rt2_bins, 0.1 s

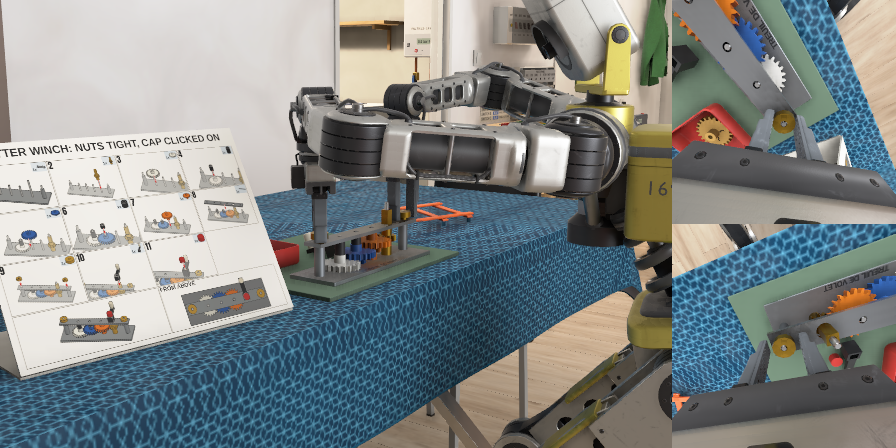R 399 -101 87, 0 0 -100, 31 95 0, 41. L 458 148 88, -1 -1 -100, -48 88 0, 29. Base. Camera -130 1415 367, 40 -90 -19, -92 -40 0

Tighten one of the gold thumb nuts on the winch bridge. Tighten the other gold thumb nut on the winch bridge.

0 128 128 128 128 128 128 159 128 128 128 128 128 128 160 128 128 128
